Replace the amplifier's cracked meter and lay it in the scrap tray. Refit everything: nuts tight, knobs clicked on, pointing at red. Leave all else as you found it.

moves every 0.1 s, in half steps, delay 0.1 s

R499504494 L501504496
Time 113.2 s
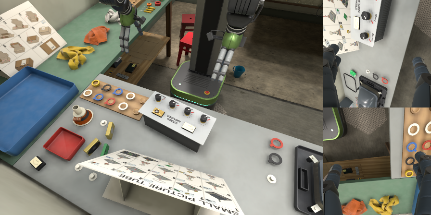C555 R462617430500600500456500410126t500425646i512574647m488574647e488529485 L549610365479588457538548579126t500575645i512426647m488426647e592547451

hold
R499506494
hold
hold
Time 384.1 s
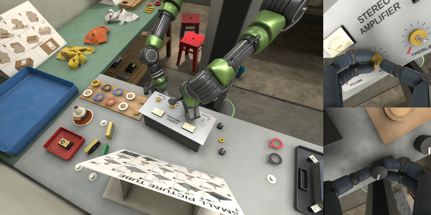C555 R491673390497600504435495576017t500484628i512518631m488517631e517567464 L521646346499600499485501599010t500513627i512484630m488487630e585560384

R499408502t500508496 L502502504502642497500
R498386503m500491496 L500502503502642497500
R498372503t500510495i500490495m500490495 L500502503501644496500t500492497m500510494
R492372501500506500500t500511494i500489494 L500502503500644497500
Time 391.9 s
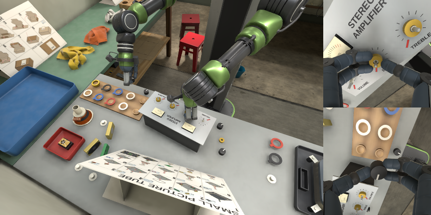C555 R462635382500600500512500599017t500483629i512517630m488517630e518567467 L521646346499600499508501600012t500515629i512484631m488487630e581558382

L498500503500644497500
L498500503500644497500
L498500503500644497500
L496500505500642497500
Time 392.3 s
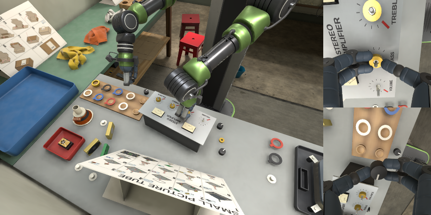C555 R462635382500600500512500599017t500483629i512517630m488517630e518567467 L521646345499600500579501561012t500515629i512485631m488487630e572554381

L496500505498642499500
L496500505498644499500
L496500505498644499500
L498500506497644498500
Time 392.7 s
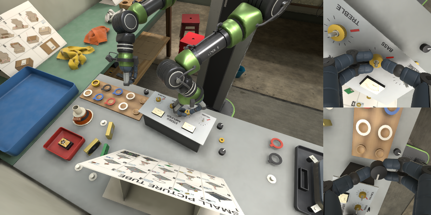C555 R462635382500600500512500599017t500483629i512517630m488517630e519567467 L521646345499600501599501483012t500515629i512485631m488487630e574557387

L498500506496644499500
L498500506497644500500
L498500506497644500500
L498500506497644500500
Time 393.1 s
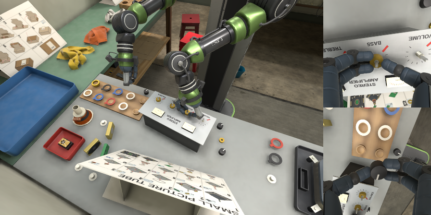C555 R462635382500600500512500599017t500483629i512517630m488517630e519567467 L520646345500600502554502416012t500515629i512486631m488488631e585562395

L498500506496644502500
L498500506496644502500
L499500504496636502500
L501502506498626503500
